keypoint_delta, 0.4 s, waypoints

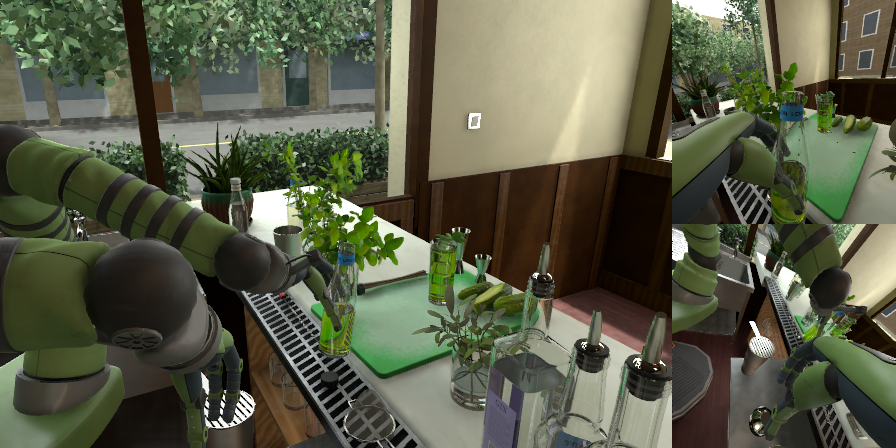R -145 384 424, 0 100 -1, 14 1 99, 53, tips 14 7 146, 23 75 144, 6 75 144. L -5 414 753, 48 85 21, -5 27 -96, 57, tips 15 -8 147, 23 -82 145, 6 -79 145. Camera 548, 0 32 95, 100 1 0

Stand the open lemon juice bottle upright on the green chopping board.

R500500500499500496500500505t500500500i500500500m500501500 L562514509525482538511482507t501477500i498524495m501508498
